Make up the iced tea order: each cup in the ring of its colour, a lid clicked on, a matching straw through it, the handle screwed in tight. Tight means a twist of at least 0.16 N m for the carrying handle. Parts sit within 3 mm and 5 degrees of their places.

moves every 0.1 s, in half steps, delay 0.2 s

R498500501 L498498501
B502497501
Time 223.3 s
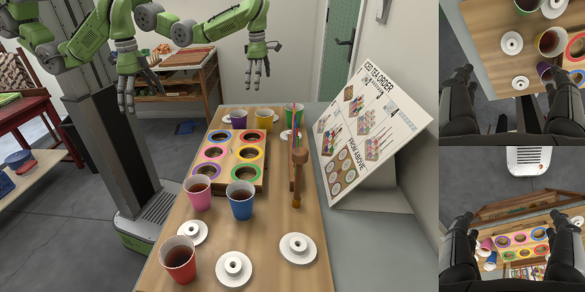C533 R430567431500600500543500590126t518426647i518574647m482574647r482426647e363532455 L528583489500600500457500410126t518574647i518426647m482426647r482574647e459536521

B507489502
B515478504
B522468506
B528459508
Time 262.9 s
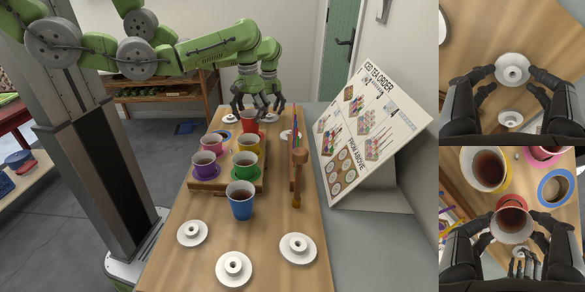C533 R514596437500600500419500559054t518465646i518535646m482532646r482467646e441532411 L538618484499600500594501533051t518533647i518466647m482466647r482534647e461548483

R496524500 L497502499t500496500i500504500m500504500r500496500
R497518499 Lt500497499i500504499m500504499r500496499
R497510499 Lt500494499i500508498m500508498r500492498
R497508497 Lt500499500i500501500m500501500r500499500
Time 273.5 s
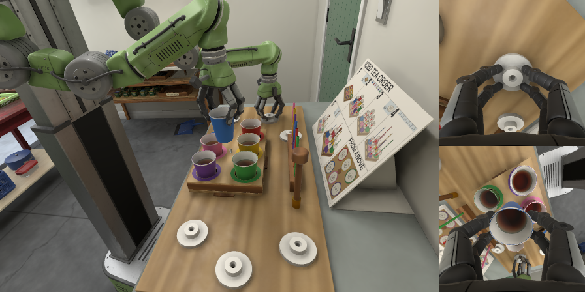C533 R491575406500600499419501559052t519465646i518533646m482533646r482466646e418535395 L538621484500600500594500533031t518524647i518476647m482476647r482524646e461548483

R480500606e502500539
R480504601502502499500
R482522587 Lm500501500
R486538570
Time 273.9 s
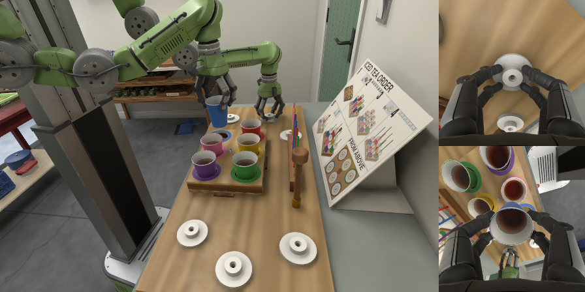C533 R487575429500600499419500559052t519465646i518533646m482533646r482466646e418534402 L538621484500600500594500533031t518524647i518476647m482476647r482524646e461548483

R489552544
R493556523
R495544509
R496526502
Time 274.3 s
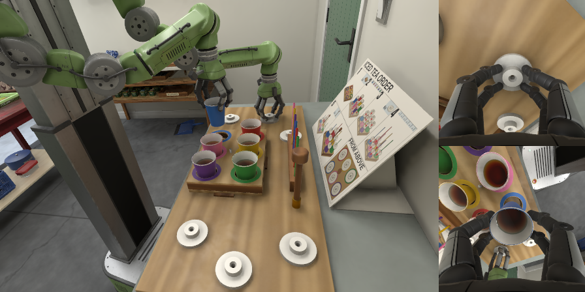C533 R485584442500600499420500559052t519465646i518533646m482533646r482466646e418538408 L538621484500600500594500533031t518524647i518476647m482476646r482524646e461548483

R497512497
hold
hold
hold
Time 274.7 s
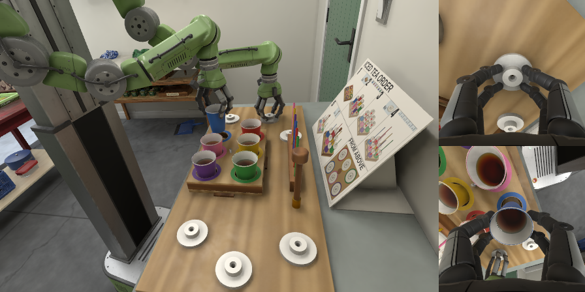C533 R485590443500600500420500559052t519465646i518533646m482533646r482466646e417542408 L538621484500600500594500533031t518524647i518476647m482476646r482524646e461548483

hold
hold
hold
R497508499
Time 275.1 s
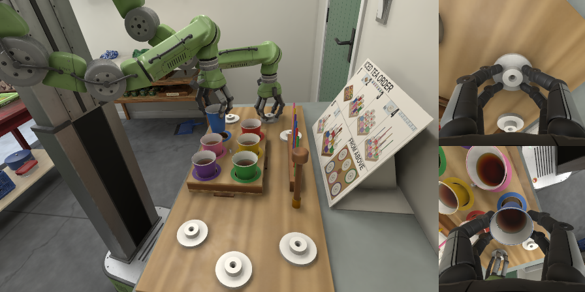C533 R485590443500600500420500559052t519465646i518533646m482533646r482466646e417542408 L538621484500600500594500533031t518524647i518476647m482476646r482524646e461548483

R498518501
R498530501
R497534499
R497538499
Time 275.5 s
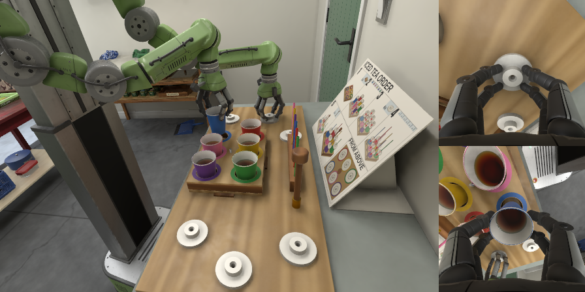C533 R485593443500600500420500559052t519465646i518533646m482533646r482466646e417543408 L538621484500600500594500533031t518524647i518476647m482476646r482524646e461548483

R497538499
R497534499
R497526499
R497516499
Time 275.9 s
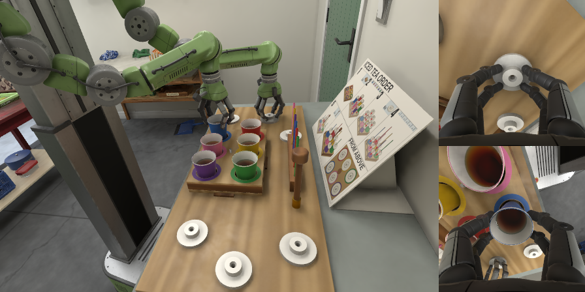C533 R485601443500600500420500559052t519465646i518533646m482533646r482466646e416545408 L538621484500600500594500533031t518524647i518476647m482476646r482524646e461548483

R497512499
R497506499
hold
hold
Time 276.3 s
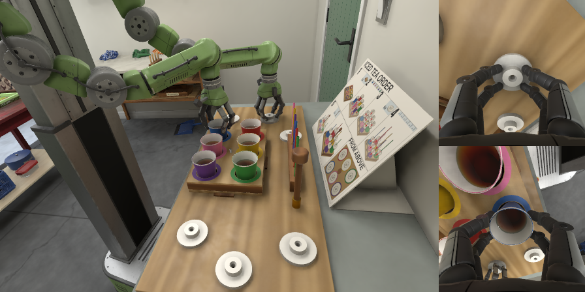C533 R485605443500600500420500559052t519465646i518533646m482533646r482466646e416547408 L538621484500600500594500533031t518524647i518476647m482476646r482524646e461548483

R497502497t500505499i500493499m500493499r500508499 Lt500495500i500505500m500505500r500495500
Rt500500501i500500501m500499500r500501500
Rt500499500i500501500m500501500r500499500 Lt500495500i500505500m500505500
Rt500498500i500501500m500501500r500498500 Lt500496500i500505500m500505500r500495500
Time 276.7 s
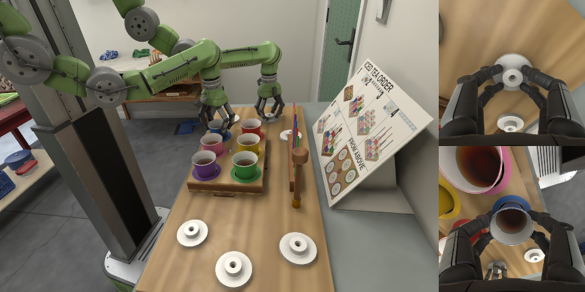C533 R485605443500600500420500559053t519465646i518534646m482533646r482466647e416547408 L538621484500600500594500533027t518521647i518478647m482479647r482522646e461548483

Rt500498500i500502500m500502500r500498500 Lt500497499i500504499m500504499r500496499
R497500499t500497500i500502500m500502500r500498500 Lt500494498i500509497m500508497r500492497
Rt500493500i500508500m500510500r500492500 Lt500493497i500510496m500509497r500491497
Ri500508500m500509500r500493500 L497496499t500493497i500510496m500508497
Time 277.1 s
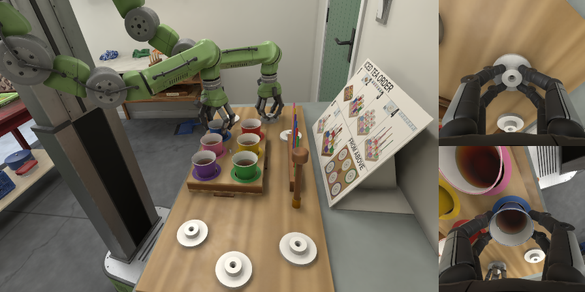C533 R485605443500600500420500559058t519462647i518536647m482536646r482463647e416547408 L538621484500600500594500533019t518517647i518482647m482484646r482517646e461548483

R497494499m500506500 L497480497t500493498i500509497m500506498
R497488499 L497460497
R497476499 L494432492
R498462496 L488410483t500494498i500509497m500507498r500494498
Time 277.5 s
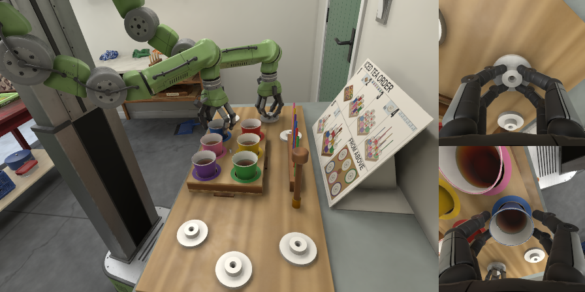C533 R485605443500600500420500559071t519456647i518543647m482544646r482457647e416547408 L538618484500600500594500533015t519515646i518484646m482487645r482514645e461548483

R505452487 L482402469t500494498i500510497m500508498r500493498
R512452468 L475406454t499493497m500507497
R527460439500502500500 L466416434t499495498i500508498m500505498r500494498
R542472413500506500500t499500500 L459428420t499497499i500504499m500502499r500498499
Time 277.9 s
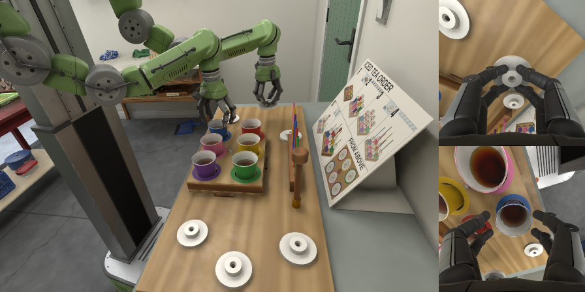C533 R486597441500600500420500559072t519456647i518544647m482544646r482456647e416545407 L535601480501600500594499533011t519514646i518487645m482489645r482512645e458546482

R552484396498506501500 L452444408t500499500i500501500m501500500r500500499
R554490390500506500500 L448456399t500499500i500500499m500499501r500501501
R552496391500506500500 L445468393t500500499i500499500m500498501r500502501
R552496396500508500500 L445478393m500498501r500502501
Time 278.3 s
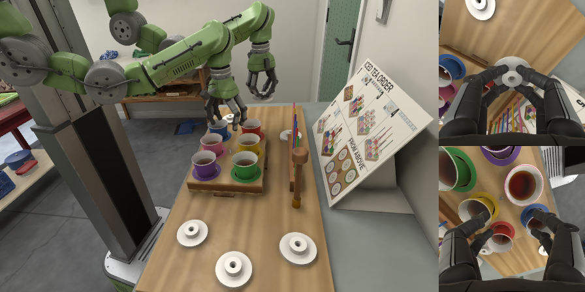C533 R495592423500600500422500562072t518456647i518544647m482544646r482456647e421542403 L527587463501600500594499533011t519514646i518486646m482488645r482513645e453543477

R543498410497506499500 L450488409t500501500i500499500m500498500r500502500
R532498431 L458494427t500499500i500501500m500501499r500499500
R521498453 L471496451t500495499i500506498m500506497r500494498
R513498475499502498500 L482498471i500507498
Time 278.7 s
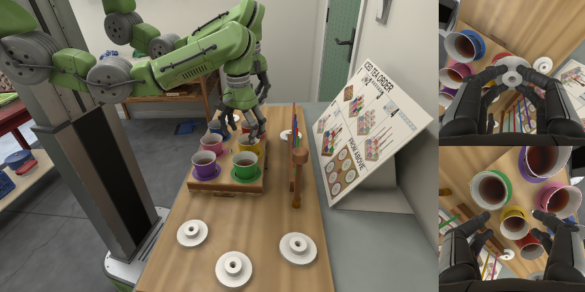C533 R506592402499600500424499565072t518456647i518544647m482544646r482456647e429539396 L517583442501600501594499533013t519515646i518485646m482486646r482514646e448540471

R504498489 L492498486i500506498
R499498498 Lt499498499i500503499m500503499r500497499
Lt499499500i500501500m500501500r500499500
Lt499500500r501500500
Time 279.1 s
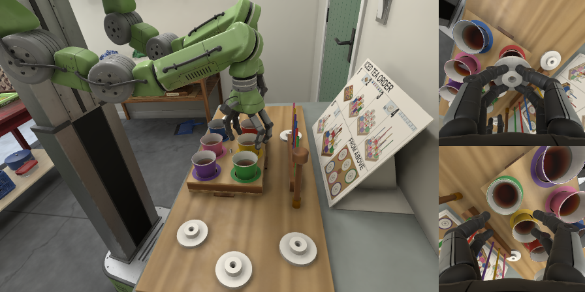C533 R508592397500600500425500566072t518456647i518544647m482544646r482456647e432537393 L514582437500600500594500533010t519513646i518487645m482488645r482513645e446539469

Li501500500
Li500499500m501500500r500501500
Lt500501500m500499500
Li500499500r500501500
hold
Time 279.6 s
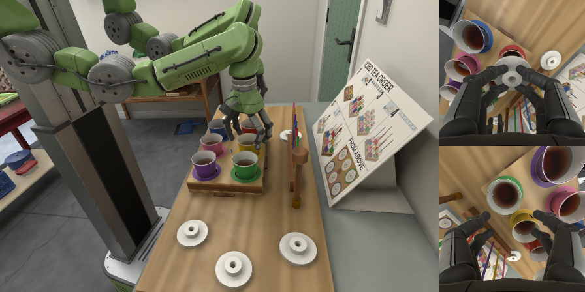C533 R508592397500600500425500566072t518456647i518544647m482544646r482456647e431538393 L514582437500600500594500533012t518514646i518486646m482487645r482514646e447539469

Lt500498499i500502499m500502499r500498499
Lt500496499i500505499m500505499r500495499
R496498500 L497498499500502500500t500495498i500506498m500506498r500494498 B501499502
R492498497500502500500 L495498498 B502497505
R489498496500504500500e499498498 L494500496500504500500t499497499i500504499m500504499r500496499e501510497 B504495509
R486500493500504500500 L492500493500506500500t499499499i501502499m501502499r501498499 B505493512
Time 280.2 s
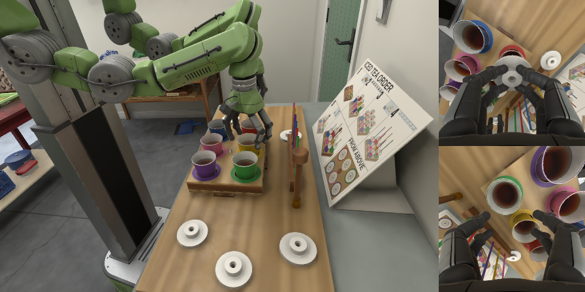C533 R508592398500600500425500566072t518456647i518544647m482544646r482456647e432538393 L514582437500600500595500533012t519514646i518486646m482487645r482513645e447539469

R483500492500506500500 L491498491500506500500t499499500i501501500 B506491515
R481498493500508500500 L490498492500506500500t500499500m501501500r501500500 B507489517
R477498493500508500500 L487498491500508500500r501499500 B508488519
R477500493500508500500 L487498491500508500500 B509487520
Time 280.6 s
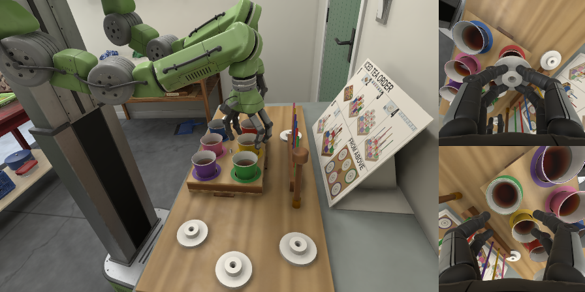C533 R508592398500600500425500566072t518456647i518544647m482544646r482456647e432538391 L514583437500600500595500532012t518514646i518486646m482487645r482513645e446541467

R477500493500508500500 L490498492500508500500 B509487521
R477500493500508500500 L490498492500508500500m501501499r501499499 B509487521
R480498494500508500500 L490500492500508500500t499500500i501500500m501500500r501500500 B508488520
R480498496500508500500 L490500493500508500500i501499500m501499500r501501500 B508489518
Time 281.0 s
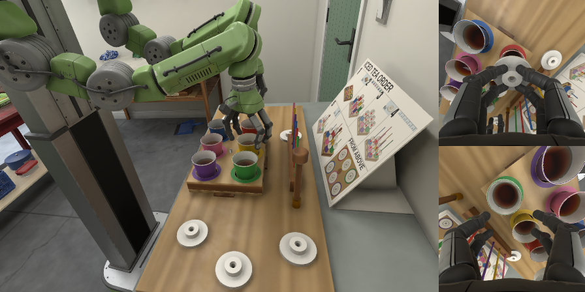C533 R508592397500600500425500566072t518456647i518544647m482544646r482456647e432540387 L514582437500600500595500533012t519514646i518485646m482487646r482514646e445541465

R480500496501506502500 L491498495500506500500t500501500m501499500r501501500 B507490516
R483498497501504502500 L491498495499506498500r501501500 B506491514
R488498497500504500500 L492498497t500499500i501501500m501502500r501499500 B504493511
R491498500 L495498498500502500500t499497499i501504499m501504499r501497499 B503495508
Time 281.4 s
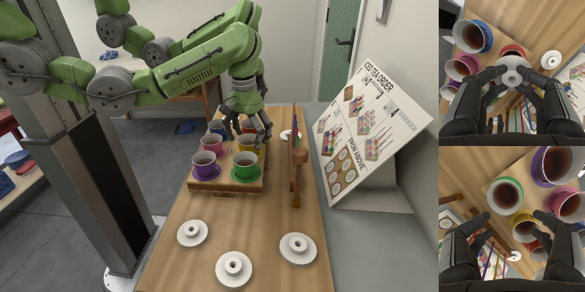C533 R508592397500600500425500566072t518456647i518544647m482544646r482456647e433542383 L514582436500600500595500533014t518515646i518485646m482486646r482514645e445541462

R494500501 L496498500t499496498i501506498m501506498r501495498
Lt499497499i501504499m501504499r501496499
Lt500498499i501502499m501502499r501498499
Lm501503499r501498500
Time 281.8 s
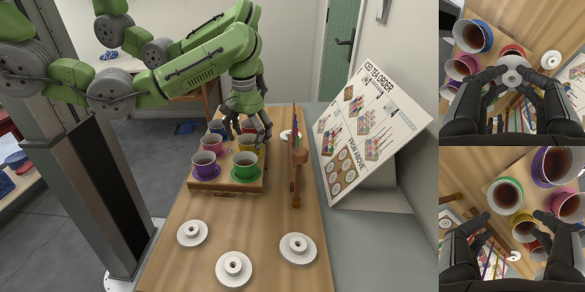C533 R508592397500600500425500566072t518456647i518544647m482544646r482456647e434542381 L514582436500600500594500533013t519514646i518485646m482487645r482514645e444541461

Lt500499500m501502499r501499500
Li501502500m501502499r501498500
Li501502500m501502499r501498499
hold
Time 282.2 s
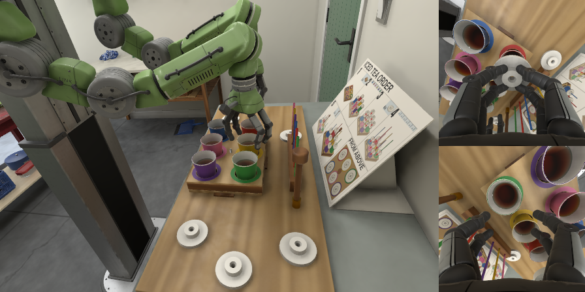C533 R508592397500600500425500566072t518456647i518544647m482544646r482456647e434542381 L514582437500600500594500533013t519514646i518485646m482487645r482514646e444541461

Li501501499m501501499r501499499
Li501501500m501501500r501499500
Lt499500500i501500500m501500500r501500500
L498502501t499499500i501500500m501501500r501499500
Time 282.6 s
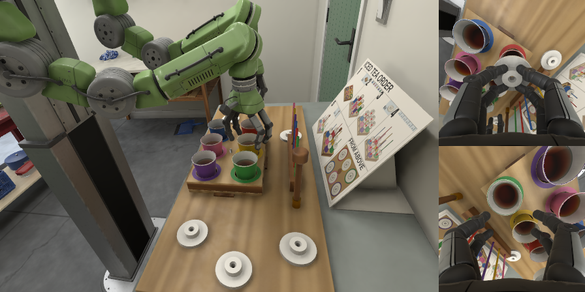C533 R508592397500600500425500566072t518456647i518544647m482544646r482456647e434542381 L514583436500600500594500533013t519514646i518486646m482487645r482514645e444541461

L498514501i501500500m501501500r501500500
L498526501t500500499i501500500m501500500r501500500
L496540502i501500500m501500500r501501500
L496546502i501499500m501499500r501501500
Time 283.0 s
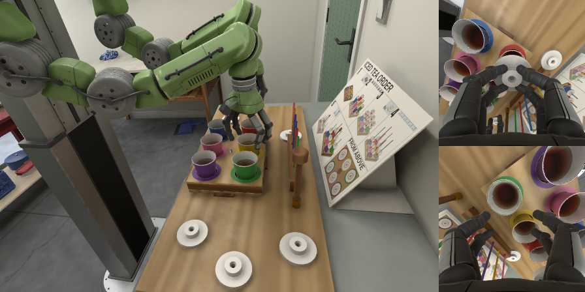C533 R508592397500600500425500566072t518456647i518544647m482544646r482456647e434542381 L514584437500600500594500533014t518515646i518485646m482486646r482514646e444542461

L496544502t500498500i501502499m501503499r501498499
L498534501t500495499i501507497m501508497r501493498
L497524499i501508497m501508497r501493498
L497516499t499495498m501507497r501493497
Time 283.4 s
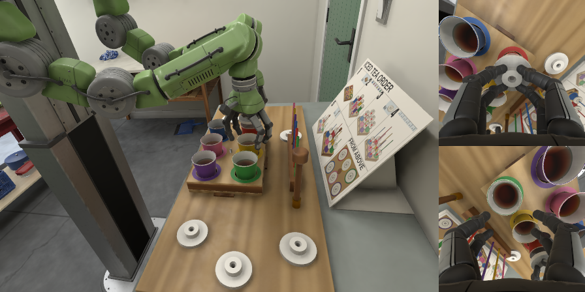C533 R508592397500600500425500566072t518456647i518544647m482544646r482456647e434542381 L514593437499600500594501533014t519515646i518485646m482486646r482515645e443546462

L497514499t499497498i501505498m501505498r501495498
L498514501t499498499i501503499m501503499r501497499
L498514501i501502499m501503499r501498499
L496516502t499496499i501506498m501507498r501494498
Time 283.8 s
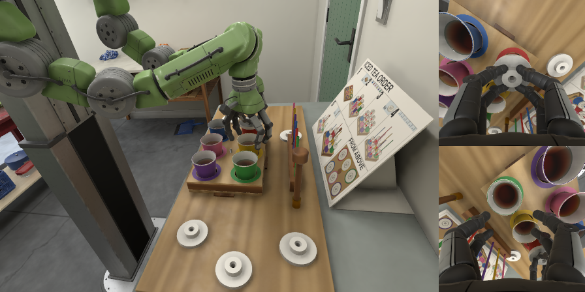C533 R508592397500600500425500566072t518456647i518544647m482544646r482456647e434542381 L514597437500600500594500533012t519514646i518486646m482487645r482514645e442548462

L496524500t499494498i501509497m501510496r501492497
L496530500t499493498i501511497m501511496r501490497
L496532500t500492497i500512496r500489496
L496532500m500511496
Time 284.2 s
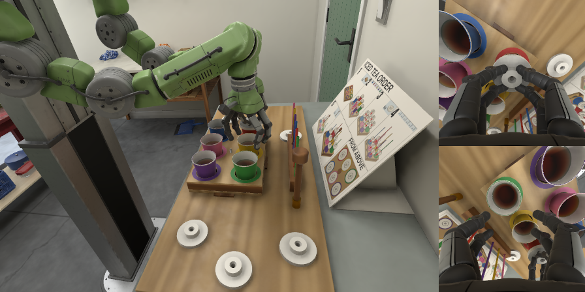C533 R508591397500600500425500566072t518456647i518544647m482544646r482456647e434542381 L514598437501600500594499533012t519514645i518486645m482487645r482513645e442548462

hold
hold
R503500481t500503500i500497500m500497500r500503500 L496516502t500495499i500509498m500508498r500493498
R500500456t500509500i500491500m500491500r500509500 L496500502499500503500t500499500i500503500m500502500r500498500
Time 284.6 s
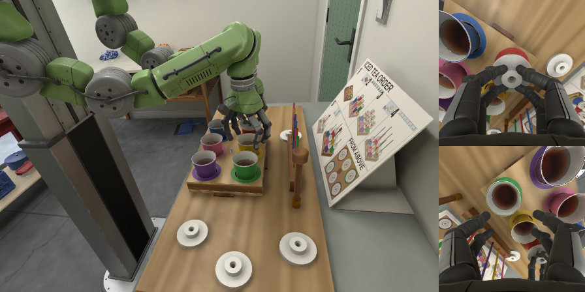C533 R507591397500600500425500566072t518456647i518544647m482544646r482456647e434542381 L514598437501600500595499533012t519513645i518485644m482487644r482513645e442548462

R500500421t500512500i500488500m500488500r500512500 L496498500t500501500i500499500m500499500r500501500
R500498393t500502500i500497500m500496500r500504500 L496498500t500502500i500499500m500499500r500501500
R504498378t500506499i500491499m500491499r500509499 Lt500502500i500498500m500498500r500502500
R510498372t500504500i500496500m500497500r500504500 Lt500503500i500498500m500498500r500503500
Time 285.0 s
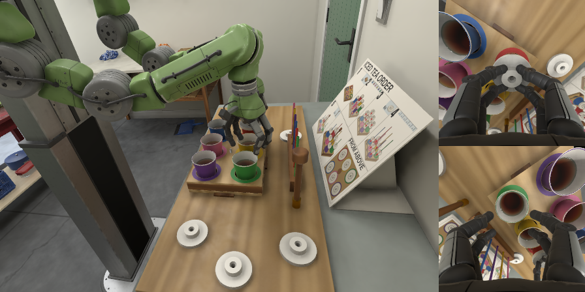C533 R508592388500600500425500566057t518464647i518537647m482537647r482463647e432543378 L514598437500600500595500532013t519514645i518485645m482486645r482514645e442548462

R526498372t500504499i500495499m500495499r500505499 Lt499507500i500492500m500492500r500508500
R538502375t500501500i500499500m500500501r500500501 Lt499515501i500484501m500485501r500516501
R549510379r500499500 L500496500t499516501i500488501r500518501
R554522390i500501501 L500490500t500508501m500491501r500510501
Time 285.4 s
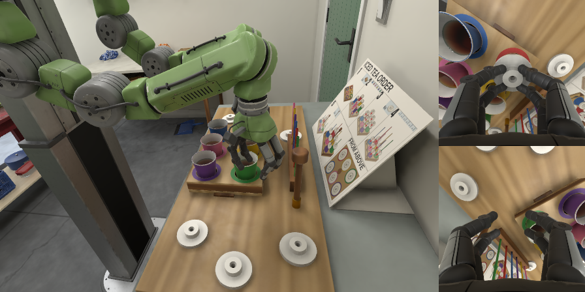C533 R511592362500600501425499566046t518469646i518531646m482531646r482470646e435541370 L514598437500600500595500533021t519518645i518482645m482483645r482517645e442548462

R553540408 L498478501r500503501
R546556427 L495466509r500499500
R533566452 L486464533
R519568474498502496500 L478470563r500499500
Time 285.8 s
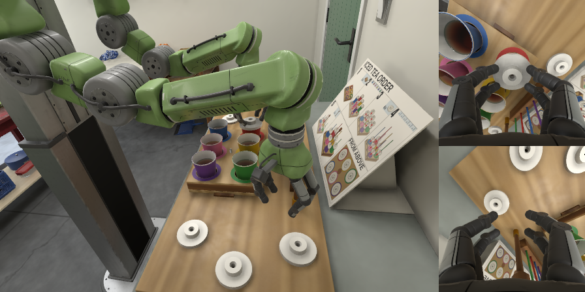C533 R522597338499600501425498566046t518469646i518531647m482531647r482469646e448536359 L514596437500600500595500533045t519532646i518470646m482470646r482532646e442547462

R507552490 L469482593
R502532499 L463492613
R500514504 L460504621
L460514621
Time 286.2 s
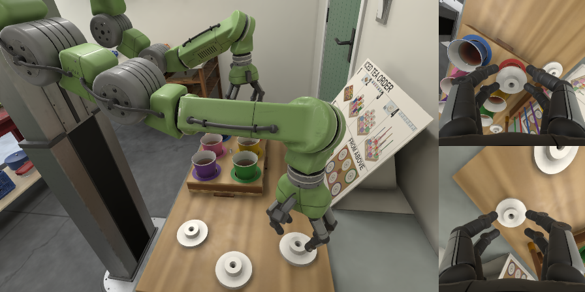C533 R527610331499600501425498566046t518469646i518531647m482531647r482469646e455533354 L510590448501600500595500533045t519531647i518470646m482470646r482531647e437546466

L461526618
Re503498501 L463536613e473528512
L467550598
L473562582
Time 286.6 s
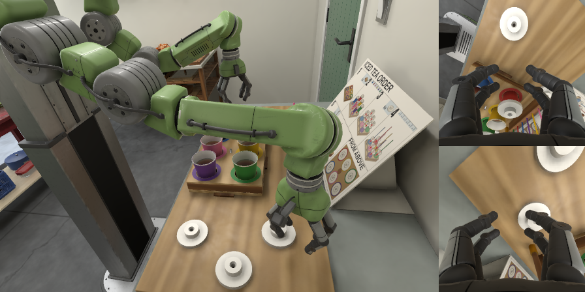C533 R527612331500600500425500566046t518469646i518531647m482531647r482469646e456533354 L502592473501600499595500533045t519531647i518470646m482470646r482531647e427549471

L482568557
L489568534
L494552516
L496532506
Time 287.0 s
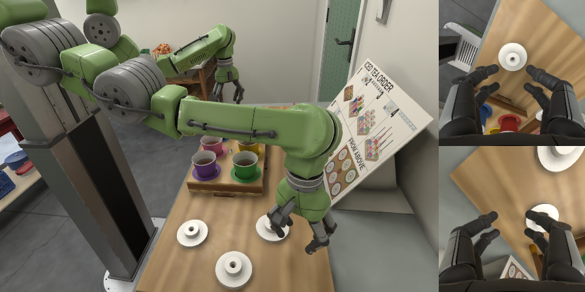C533 R528612331500600500425500566046t518469646i518531647m482531647r482469646e456533354 L497604490500600499595501533045t519531647i518470646m482470646r482531647e423555472

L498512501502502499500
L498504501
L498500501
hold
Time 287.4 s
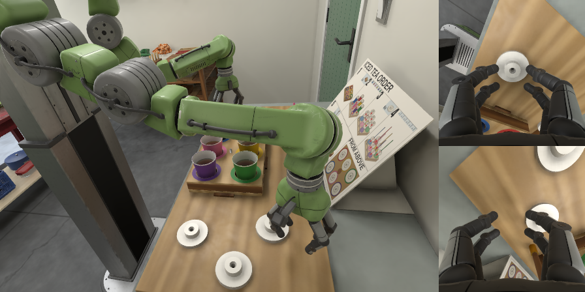C533 R528612331500600500425500566046t518469646i518531647m482531647r482469646e456533354 L496612493500600499595500532045t519531647i518470646m482470646r482531647e422557472

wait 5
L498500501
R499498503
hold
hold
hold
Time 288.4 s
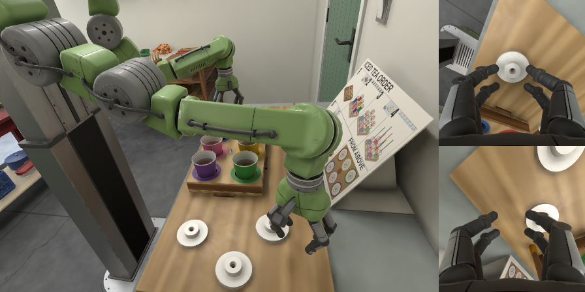C533 R528612331500600500425500566046t518469646i518531647m482531647r482469646e456533354 L496612493500600500595500532045t519531647i518470646m482470646r482531647e422557472

R488498512500494500500 L498510501t500495500i500504500m500504500r500495500
R479500527499484498500 L499520503
R466500546499466498500 L499528503t500495500m500504500r500495500
R459498560500452500500 L498530501t500499500i500500501m500501500r500499500
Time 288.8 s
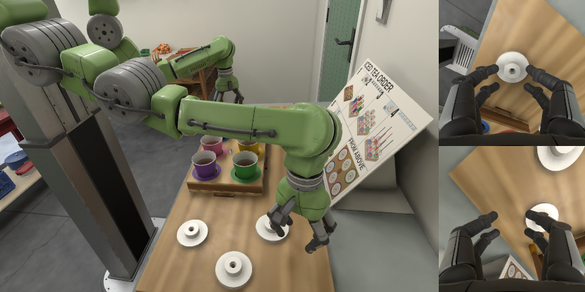C533 R527612332500600500424500565046t518469646i518531647m482531647r482469646e455534355 L496613493500600500595500532043t519530647i518470646m482470646r482530647e422557472

R458498558499454503500 L498524501t500496499i500505499m500505499r500494499
R467500548499462503500 L498518501t500498500i500501500m500501500r500498500
R477500532500476500500 L500510500t500498500i500503500m500502500r500497500
R487500519502488499500 Lt500495499i500508499m500507499r500492498
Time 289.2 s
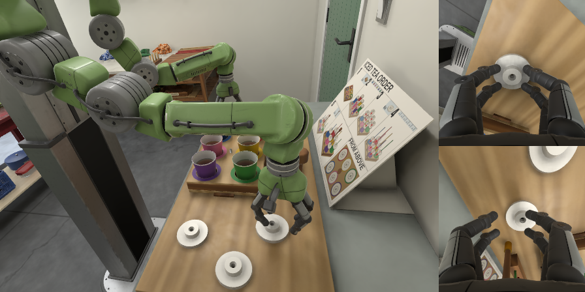C533 R520612343500600500409501541046t518469646i518531647m482531647r482469646e445541362 L496619493500600500595501532035t519525646i518474646m482474646r482525646e422558472

R493500508 L499500498t500501500i500501500m500501500r500501500
Lm500499501
Lt500503501
Li500498501
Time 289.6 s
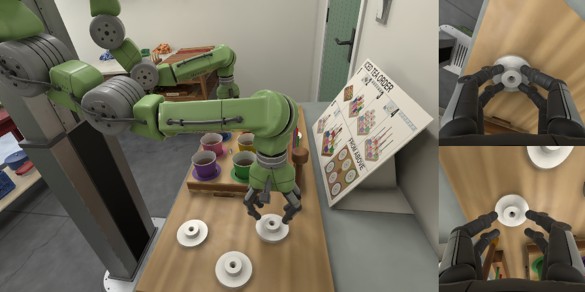C533 R517612348501600500405501530046t518469646i518531647m482531647r482469646e441543364 L496621493500600500595500532026t519521646i518480646m482479645r482519645e422559472

hold
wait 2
R497510497t500504500i500494499m500494499r500504500
R496520495
R495528494t500504501i500494500m500494500r500504501
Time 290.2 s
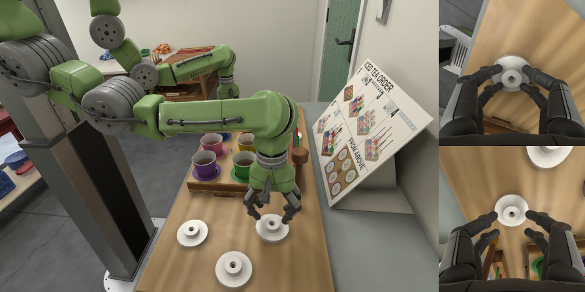C533 R517612348500600500405500530046t518469646i518531647m482531647r482469646e441543364 L496621493500600500595500532032t519524647i518476647m482476647r482524646e422559472

R498528495t500504500r500504500
R497526497t500502499i500497499m500497499
R497518499500500500500t500507498i500491497m500491497r500510497
R499508498t500501500i500498500m500498500r500502500
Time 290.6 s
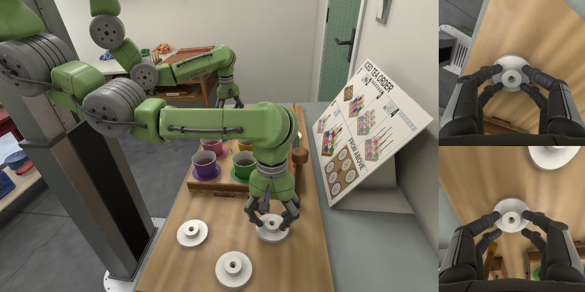C533 R516618347500600500405500530035t518474647i518525647m482525647r482473647e441544364 L496621493500600500595500532032t519524647i518476647m482476647r482524646e422559472

R497504499t500504500i500494499m500494499r500506499
Rt500498501i500504501m500504501r500497501
Ri500504501m500504501
hold
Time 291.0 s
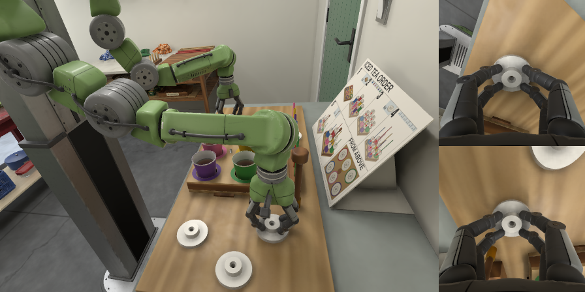C533 R516621346500600500405500530026t518478646i518520646m482520646r482479646e442544363 L496621493500600500595500532032t519524647i518476647m482476647r482524646e422559472

hold
Rt500502500i500498500m500498500r500502500
Rt500504500i500495500m500495500r500504500
Rt500504500
R498498501t500504500i500496500m500496500r500504500
